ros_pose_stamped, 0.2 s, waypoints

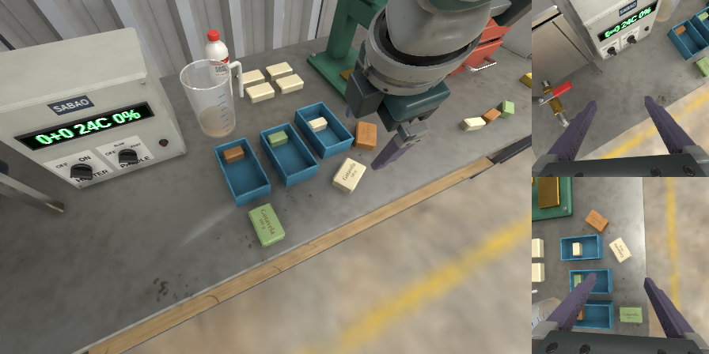R 293 -249 240, 16 -30 -94, -97 13 -20, 80. L 351 316 318, 38 -17 -91, -44 -90 -1, 80. Camera 162 -28 474, 47 -21 -86, -42 -91 0
right_pose: {position: {x: 0.2930, y: -0.2486, z: 0.2404}, orientation: {x: 0.639, y: -0.750, z: 0.168, w: 0.040}}
right_gripper: {position: 0.0800}
left_pose: {position: {x: 0.3514, y: 0.3165, z: 0.3176}, orientation: {x: 0.952, y: -0.220, z: 0.207, w: 0.043}}
left_gripper: {position: 0.0800}

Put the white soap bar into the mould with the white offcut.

right_pose: {position: {x: 0.3073, y: -0.2811, z: 0.2552}, orientation: {x: 0.725, y: -0.640, z: 0.239, w: 0.087}}
left_pose: {position: {x: 0.3512, y: 0.3164, z: 0.3175}, orientation: {x: 0.952, y: -0.220, z: 0.207, w: 0.043}}
